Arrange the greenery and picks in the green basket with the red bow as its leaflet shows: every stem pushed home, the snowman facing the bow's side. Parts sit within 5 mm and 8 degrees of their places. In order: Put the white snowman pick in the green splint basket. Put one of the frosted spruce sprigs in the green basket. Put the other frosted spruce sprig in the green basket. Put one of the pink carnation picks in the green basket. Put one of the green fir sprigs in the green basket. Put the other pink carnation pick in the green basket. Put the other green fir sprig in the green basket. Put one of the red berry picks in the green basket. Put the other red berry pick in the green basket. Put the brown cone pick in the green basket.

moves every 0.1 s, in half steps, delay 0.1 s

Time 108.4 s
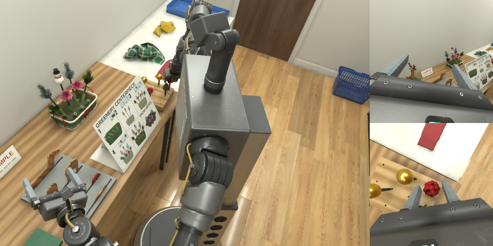C546 R514795617486588544595500530048e539671599 L431694373437507577575530559110e517730303

hold
hold
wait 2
R500486500
R500472500
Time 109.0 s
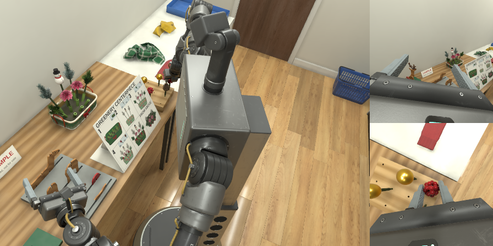C546 R514795617486589544595500530035e539671599 L431694373437507577575530559110e517730303

R500458500
R500450500
R500444500
R497442498
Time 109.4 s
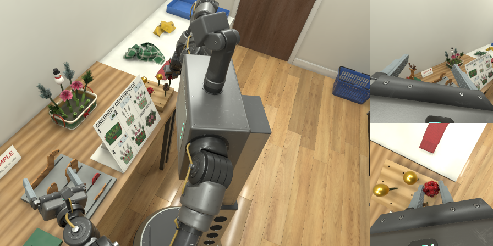C546 R514786617486589544595500530035e546664598 L431694373437507577575530559110e517730303

R483442490500502503500
R464442479500504507500
R437448467499506512500
R419452459497506515500
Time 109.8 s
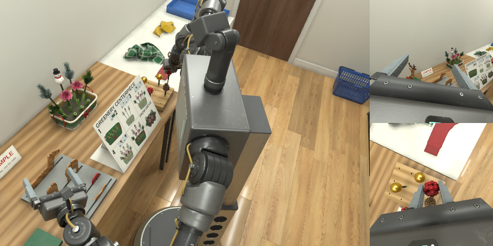C546 R508775613483588544596504528035e551658596 L431694373437507577575530559110e517730303

R401458453494506515500e481514506
R394462453494506515500
R391464453492506514500
R391466456491504513500
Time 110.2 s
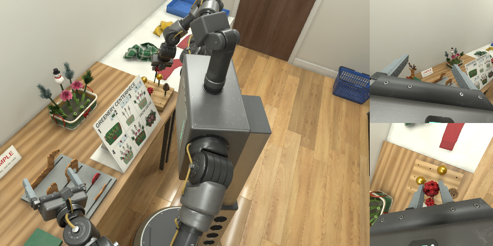C546 R491768605477588542596514524035e548660597 L431694373437507577575530559110e517730303

R390466457491502513500
R390468457492502511500
R387472455492504511500
R387478455492506511500
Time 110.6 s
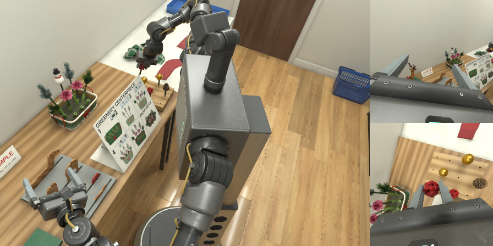C546 R470761597471588537595523521035e538665599 L431694373437507577575530559110e517730303

R388488453492506511500
R390496450493508513500
R391508446496510512500
R395518444496512512500
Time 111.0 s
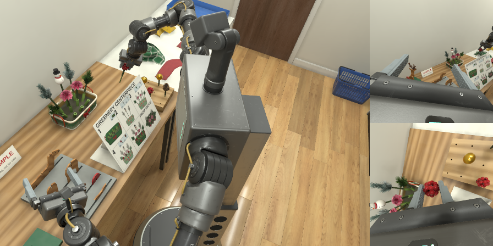C546 R446759587465587534594532514035e517678598 L431694373437507577575530559110e517730303

R400530440498516513500
R406540439501518513500e390556457
R412552441501518513500
R419558444502518511500
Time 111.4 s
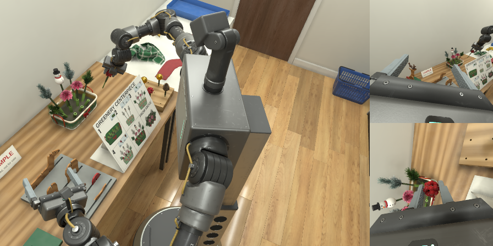C546 R430765577462585536592539505035e501687593 L431694373437507577575530559110e517730303

R438562455501516508500
R454556464501512508500
R472544480
R487532491500502503500
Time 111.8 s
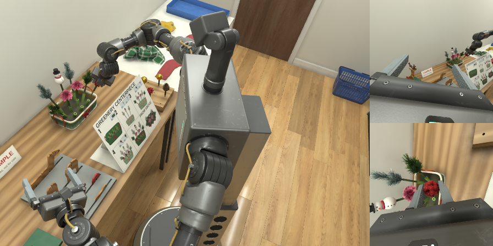C546 R417778568461583541590544496035e485699582 L431694373437507577575530559110e517730303

hold
hold
hold
hold
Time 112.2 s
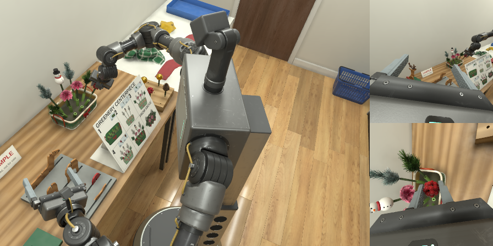C546 R417779568461582541590544496035e484700581 L431694373437507577575530559110e517730303

R500502500
R498506499
R497508498
R497510498
R496510499
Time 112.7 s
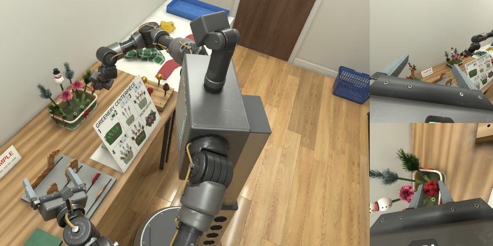C546 R416781568461582541590544496035e484700581 L431694373437507577575530559110e517730303

R496512499
R496510499
R494510498
R494510498
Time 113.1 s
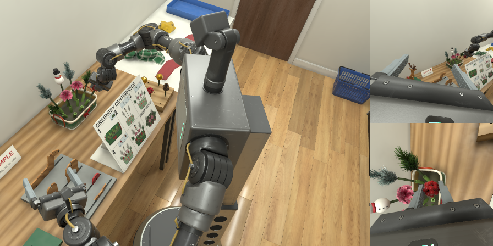C546 R415783568461582541590544496035e484701580 L431694373437507577575530559110e517730303

R496512499
R496512499
R496510499
R496510499
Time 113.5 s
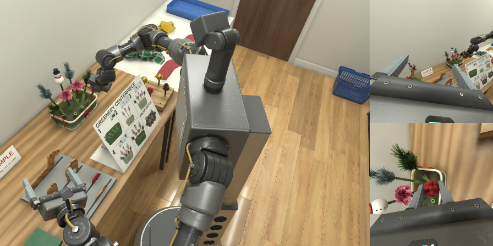C546 R414785567461582541590544496035e483703579 L431694373437507577575530559110e517730303

R496510499
R496510499
R494510498
R494510498
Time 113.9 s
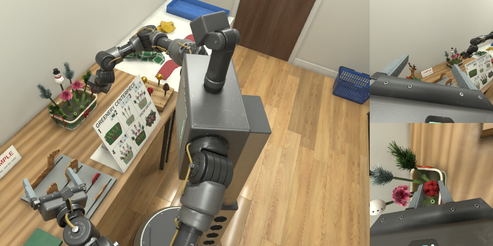C546 R413787567461582541590544496035e483704579 L431694373437507577575530559110e517730303

R494510498
R496510499
R496510499
R496510499
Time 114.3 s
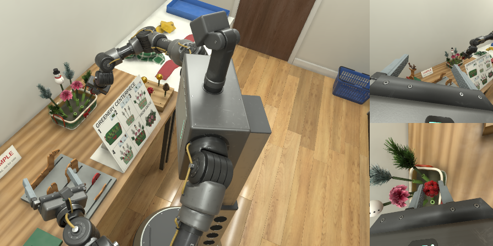C546 R412789567461582541590544496035e482705578 L431694373437507577575530559110e517730303

R496510499
R497508500
R500500500
hold
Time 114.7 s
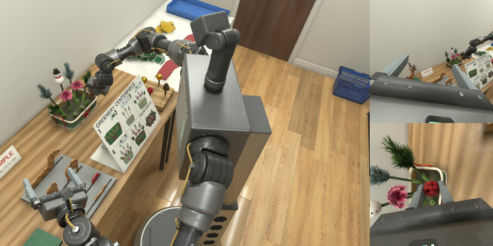C546 R412790567461582541589544496035e482705577 L431694373437507577575530559110e517730303

hold
hold
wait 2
R500500500500500500514
hold
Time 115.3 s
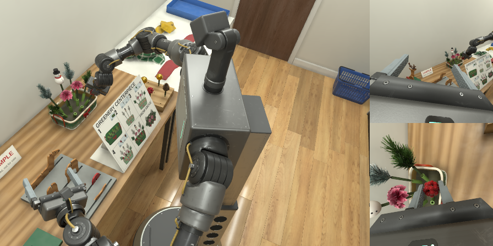C546 R412790567461582541590544496035e482705577 L431694373437507577575530559110e517730303

hold
hold
hold
hold
R507488500500498500500
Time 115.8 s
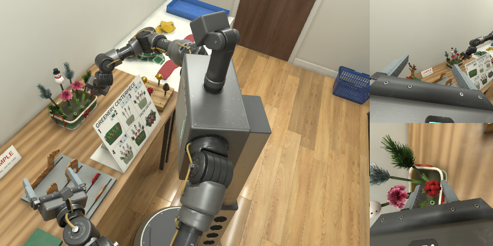C546 R412790567461582541590544496049e482705577 L431694373437507577575530559110e517730303

R514474501501494498500
R529456508501484498500
R539446514502472497500
R548440525504464495500
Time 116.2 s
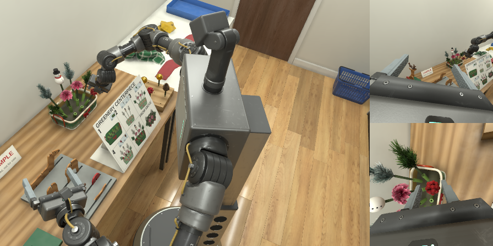C546 R415785568459583539590543503049e484703580 L430694373437507577575530559110e517730303

R548444530505460494500
R548448532505460494500
R550452534505458494500
R553452536506460492500
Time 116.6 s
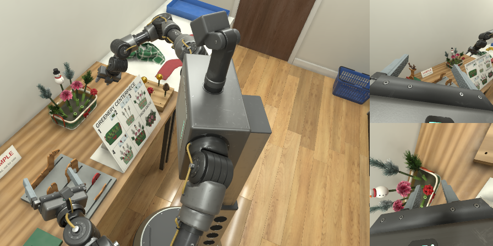C546 R425774573453583530588539527049e498692591 L431694373437507577575530558110e517730303

R556450538506460492500
R559448541507460493500
R566448545510460493500
R575450547512462494500
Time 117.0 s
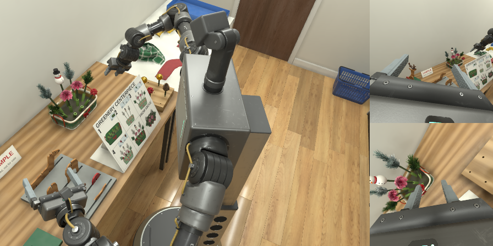C546 R437763582450584521577532555049e520677598 L431694373437507577575530558110e517730303

R580454546513462492500
R584460544515462493500
R587466541515462493500e601438494
R587478533514462495500e590446489
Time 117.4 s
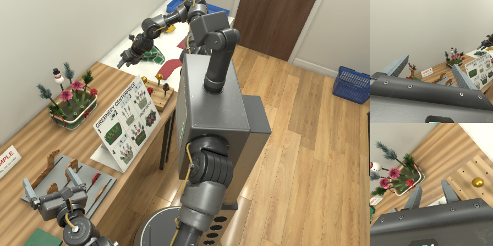C546 R453755590450585516562522575049e539664599 L431694373437507577575530558110e517730303

R583490525514462495503
R578506515514462495500
R574516507514460495500
R568526498511460495500
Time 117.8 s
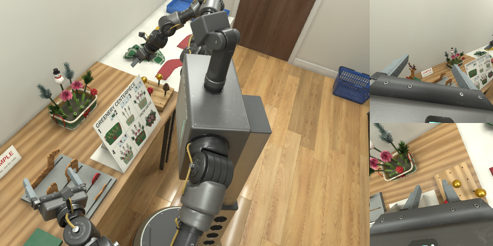C546 R467755594449585512545514588052e549657597 L431694373437507577575530558110e517730303

R566534494511460495500
R563542489511460495500
R558548485509460494500
R556556481509460494500e503514502
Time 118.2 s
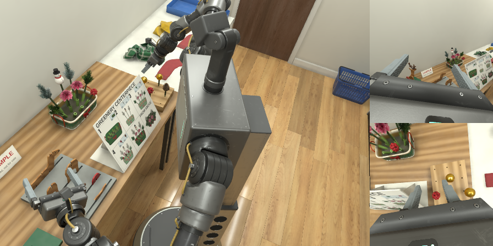C546 R481763592450586503516506599052e555654595 L431694373437507577575530558110e517730303

R550562479508460496500e498520506
R542566479508464496500
R531564481505470496500
R518552488504482498500
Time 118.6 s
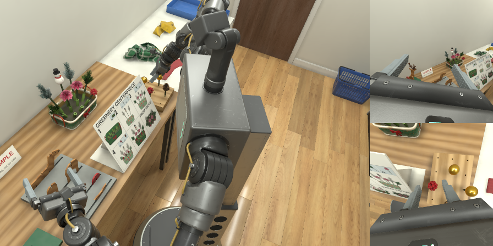C546 R489775588452588496492500600052e553659597 L431694373437507577575530558110e518730303

R506536495501492498500
R501518498501498498500
hold
hold
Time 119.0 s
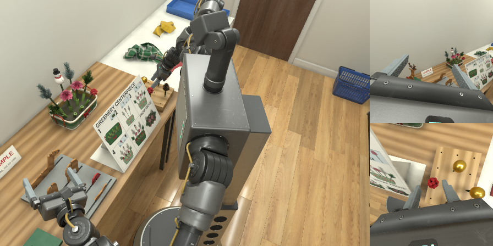C546 R490780587453588495489500599052e550662597 L431694373437507577575530559110e518730303

hold
hold
R496510499
R493524500
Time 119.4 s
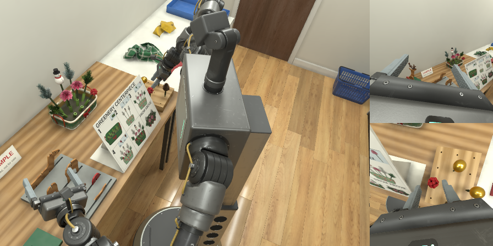C546 R490780587453588495489499599052e550662598 L431694373437507577575530559110e518730303

R487544501
R484558501
R483558500
R486550499
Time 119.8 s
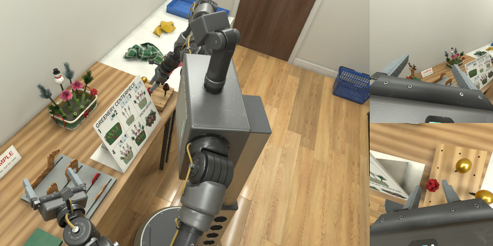C546 R487788587453588495488500599052e543667599 L431694373437507577575530559110e518730303

R491536499
R497524498500498500500
R498512499
hold
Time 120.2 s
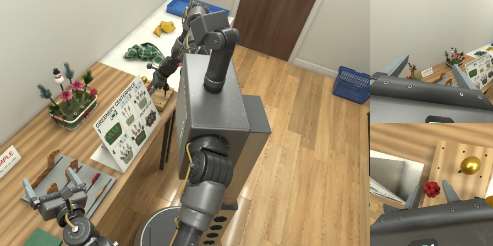C546 R485795587453588495488500599052e535673600 L431694373437507577575530559110e518730303

hold
R502500501500500500479
hold
hold
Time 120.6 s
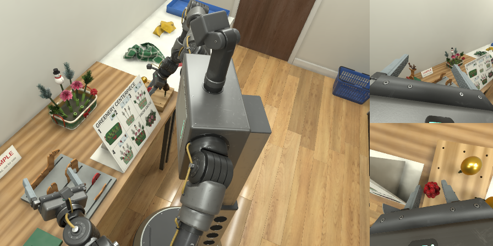C546 R485795587453588494488500599042e535674600 L431694373437507577575530559110e518730303

hold
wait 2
R500486500
R500472500
R500456500
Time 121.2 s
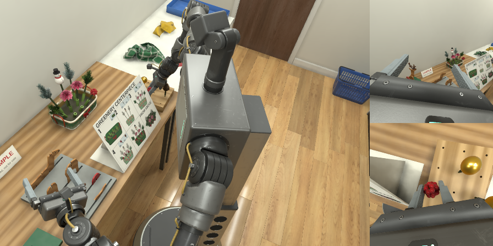C546 R486794587453588494488500599036e537672600 L431694373437507577575530559110e518730303

R501446498
R498440499
R494438501
R483434507500498503500
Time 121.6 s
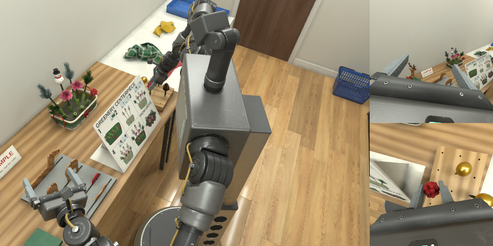C546 R486785587453588495488500599036e543666599 L431694373437507577575530559110e518730303

R466428513502496504500
R442424519504492508500
R421422524506490512500
R405426522508488513500
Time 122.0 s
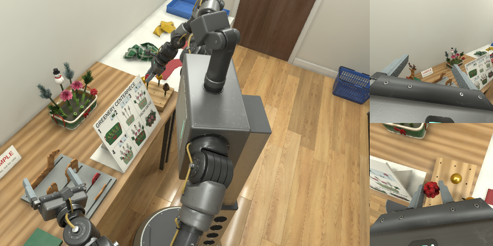C546 R480772589451587495485498599036e550659597 L431694373437507577575530559110e518730303

R394432517509484514500
R386440504511482515500
R385448491511482515500
R387458468512480514500
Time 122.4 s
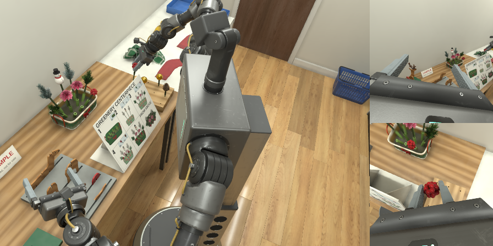C546 R460758592444583494476490597036e547659598 L431694373437507577575530559110e518730303

R392466449512480514500
R398476429512480511500
R407486418511480508500
R416498407513480507500
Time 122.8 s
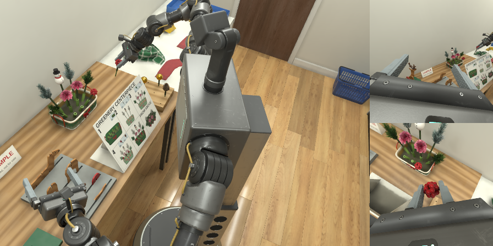C546 R439751584438578493465480592036e536666599 L431694373437507577575530559110e518730303

R424506400514480505500
R430514395512480504500
R435520396513482502500
R439528397514482501500
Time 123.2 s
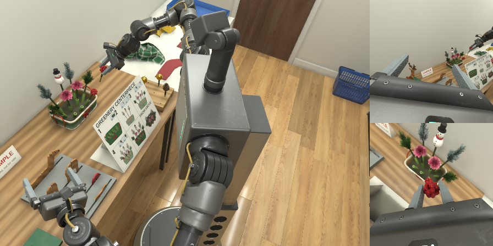C546 R424752565436577491454472584036e520676599 L431694373437507577575530559110e518730303

R442534396516482499500
R445542398517482497500e394556458
R447552400518484498500e392552449
R449560406521484498500e397556440
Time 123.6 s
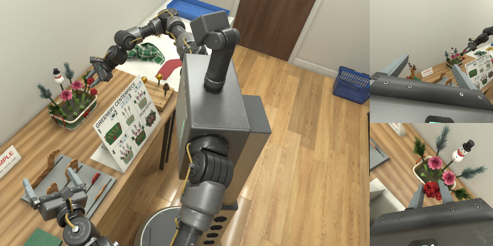C546 R413759546438578491444464575036e501688593 L431694373437507577575530559110e517730303

R455568416520486497500e408558436
R464570434515488496500
R474568454511492498500
R484552478508496499500
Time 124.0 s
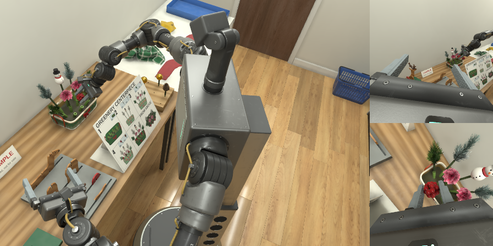C546 R403771529440580494436457564036e483698581 L431694373437507577575530559110e517730303

R493536493
R497518500
hold
hold
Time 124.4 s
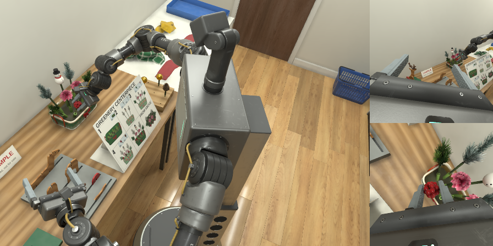C546 R401779527441580496435455561036e480703577 L431694373437507577575530559110e517730303

hold
R500502500
R500506500
R499510502
R498512503
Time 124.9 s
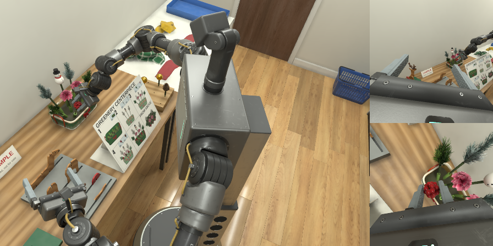C546 R401780527441581496435455561036e480703577 L431694373437507577575530559110e517730303

R496510502
R496510502
R496510502
R496510505
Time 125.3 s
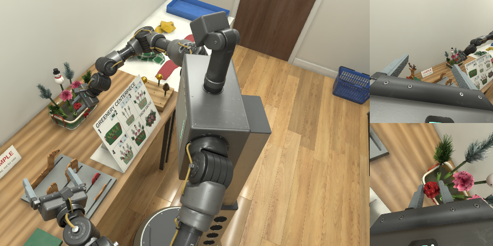C546 R400782527441581496435455561036e480704577 L431694373437507577575530559110e517730303

R496510505
R498510503
R498510503
R498510503
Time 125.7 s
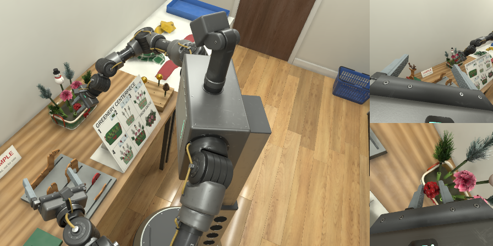C546 R400784528441580496435455561036e480705576 L431694373437507577575530559110e517730303

R496510505
R496510505
R496510505
R496510505
